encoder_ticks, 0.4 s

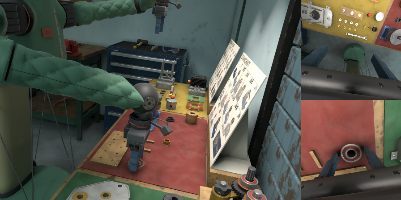R joints 96 68 -112 105 -92 73 -143, 720 -474 23, 0 0 -100, -1 -100 0, 66. L joints 108 54 -87 120 -73 100 -113, 635 223 362, 0 0 -100, 0 -100 0, 110. Torso joints 687. Base. Camera 847 -1135 475, -15 93 -35, 97 20 11
3136,2819,773,3238,997,2877,426,66,3272,2668,1058,3408,1220,3183,761,110,687,0,0,2048

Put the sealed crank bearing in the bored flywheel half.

3133,2819,773,3238,997,2874,426,42,3272,2668,1058,3408,1220,3183,761,110,687,0,0,2048
